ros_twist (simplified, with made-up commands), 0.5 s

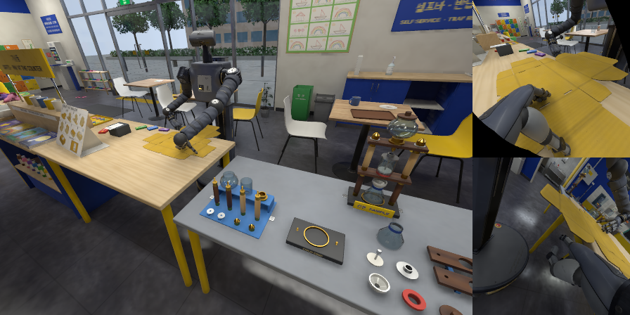R 186 -272 702, 3 13 -99, 21 97 14, 0, tips 38 83 86, 27 143 97, 5 40 64, -10 37 59, -22 37 55. L 518 130 799, -53 7 -85, 29 95 -10, 96, tips 18 13 123, 21 -106 124, 4 -106 126, -10 -107 121, -28 -103 103. Base. Camera 1359 948 1394, -75 -42 -51, -47 88 -4

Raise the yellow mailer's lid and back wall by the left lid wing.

right_twist: {linear: {x: -0.002, y: -0.001, z: 0.122}, angular: {x: 0.00, y: 0.00, z: 0.00}}
right_gripper: {position: 0.000}
right_thumb: {thumb_x: 0.000, thumb_y: 0.000, thumb_z: 0.000}
right_index: {index_x: 0.000, index_y: 0.000, index_z: 0.000}
right_middle: {middle_x: 0.000, middle_y: 0.000, middle_z: 0.000}
right_ring: {ring_x: 0.000, ring_y: 0.000, ring_z: 0.000}
right_little: {little_x: 0.000, little_y: 0.000, little_z: 0.000}
left_twist: {linear: {x: 0.000, y: 0.000, z: 0.000}, angular: {x: 0.00, y: 0.00, z: 0.00}}
left_gripper: {position: 0.096}
left_thumb: {thumb_x: -0.005, thumb_y: -0.002, thumb_z: 0.001}
left_index: {index_x: 0.000, index_y: 0.000, index_z: 0.000}
left_middle: {middle_x: 0.000, middle_y: 0.000, middle_z: 0.000}
left_ring: {ring_x: -0.004, ring_y: 0.000, ring_z: 0.001}
left_little: {little_x: 0.000, little_y: 0.000, little_z: 0.000}
cmd_vel: {linear: {x: 0.000, y: 0.000}, angular: {z: 0.000}}
